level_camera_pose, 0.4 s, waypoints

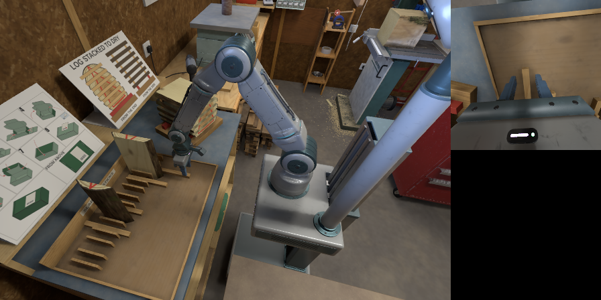R -159 774 599, 1 100 0, -23 0 -97, 40. Base. Camera 844, 1 73 68, 100 -2 0
R460693400501600500477500403040 B500500500

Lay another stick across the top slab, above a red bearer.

B529500500
